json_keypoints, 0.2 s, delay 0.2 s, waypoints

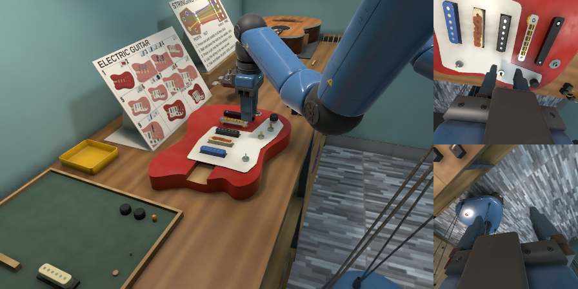R 357 -382 118, 0 0 -100, -5 -100 0, 94. L 503 38 121, 0 0 -100, 37 -93 0, 36. Base. Camera 8 630 529, 61 -57 -55, -70 -71 -4
{"right": {"points": [357.1, -381.8, 238.4, 359.8, -325.4, 118.2, 354.4, -439.2, 118.6]}, "left": {"points": [502.9, 37.6, 241.1, 513.4, 11.8, 121.1, 492.6, 63.8, 121.2]}, "base": [0.0, 0.0, 0.000]}

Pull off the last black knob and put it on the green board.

{"right": {"points": [357.1, -382.0, 238.4, 359.8, -325.4, 118.3, 354.4, -439.3, 118.6]}, "left": {"points": [497.8, -23.8, 240.8, 508.1, -50.1, 120.9, 487.4, 1.9, 120.8]}, "base": [-0.4, 0.6, 0.000]}
